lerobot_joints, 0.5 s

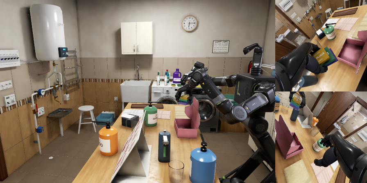R joints 66 57 -34 119 78 -78 18, 450 -201 1212, 21 15 -97, 79 55 26, 64, tips 15 7 124, 21 87 125, 4 86 125, -12 88 121, -27 89 109. L joints 66 32 -24 90 67 -100 3, 533 200 1183, -6 -11 -99, -82 57 -2, 52, tips 15 -12 125, 21 -79 125, 4 -79 125, -13 -79 122, -28 -76 109. Torso joints 373. Base. Camera 743 1442 1537, 9 -97 -23, -100 -9 -1
{"right_j1.pos": 65.7, "right_j2.pos": 57.5, "right_j3.pos": -34.0, "right_j4.pos": 119.5, "right_j5.pos": 77.9, "right_j6.pos": -77.6, "right_j7.pos": 18.3, "right_grip.pos": 67, "right_thumb_x.pos": 15.2, "right_thumb_y.pos": 7.0, "right_thumb_z.pos": 123.9, "right_index_x.pos": 21.0, "right_index_y.pos": 86.6, "right_index_z.pos": 125.2, "right_middle_x.pos": 3.7, "right_middle_y.pos": 86.2, "right_middle_z.pos": 125.2, "right_ring_x.pos": -12.4, "right_ring_y.pos": 87.5, "right_ring_z.pos": 121.5, "right_little_x.pos": -27.2, "right_little_y.pos": 89.5, "right_little_z.pos": 109.0, "left_j1.pos": 66.0, "left_j2.pos": 31.7, "left_j3.pos": -24.0, "left_j4.pos": 89.9, "left_j5.pos": 66.6, "left_j6.pos": -100.0, "left_j7.pos": 2.7, "left_grip.pos": 54, "left_thumb_x.pos": 15.3, "left_thumb_y.pos": -12.1, "left_thumb_z.pos": 124.7, "left_index_x.pos": 20.9, "left_index_y.pos": -78.9, "left_index_z.pos": 125.3, "left_middle_x.pos": 4.1, "left_middle_y.pos": -79.0, "left_middle_z.pos": 125.2, "left_ring_x.pos": -13.2, "left_ring_y.pos": -78.8, "left_ring_z.pos": 122.3, "left_little_x.pos": -27.8, "left_little_y.pos": -75.6, "left_little_z.pos": 109.2, "t1.pos": 373.3, "forward.pos": 0.0, "left.pos": 0.0, "turn_left.pos": 0.0}

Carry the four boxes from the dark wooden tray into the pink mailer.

{"right_j1.pos": 65.7, "right_j2.pos": 57.5, "right_j3.pos": -34.0, "right_j4.pos": 119.5, "right_j5.pos": 77.9, "right_j6.pos": -77.6, "right_j7.pos": 18.3, "right_grip.pos": 67, "right_thumb_x.pos": 15.3, "right_thumb_y.pos": 7.1, "right_thumb_z.pos": 123.9, "right_index_x.pos": 21.0, "right_index_y.pos": 87.2, "right_index_z.pos": 124.9, "right_middle_x.pos": 3.7, "right_middle_y.pos": 85.8, "right_middle_z.pos": 125.1, "right_ring_x.pos": -12.3, "right_ring_y.pos": 87.1, "right_ring_z.pos": 121.2, "right_little_x.pos": -27.8, "right_little_y.pos": 89.5, "right_little_z.pos": 108.9, "left_j1.pos": 66.0, "left_j2.pos": 31.7, "left_j3.pos": -24.0, "left_j4.pos": 89.8, "left_j5.pos": 66.6, "left_j6.pos": -100.1, "left_j7.pos": 2.7, "left_grip.pos": 38, "left_thumb_x.pos": 15.6, "left_thumb_y.pos": -37.1, "left_thumb_z.pos": 120.8, "left_index_x.pos": 20.2, "left_index_y.pos": -65.7, "left_index_z.pos": 123.6, "left_middle_x.pos": 4.4, "left_middle_y.pos": -71.9, "left_middle_z.pos": 123.8, "left_ring_x.pos": -12.5, "left_ring_y.pos": -75.0, "left_ring_z.pos": 121.2, "left_little_x.pos": -27.9, "left_little_y.pos": -76.3, "left_little_z.pos": 109.3, "t1.pos": 373.3, "forward.pos": 0.0, "left.pos": 10.2, "turn_left.pos": 0.0}
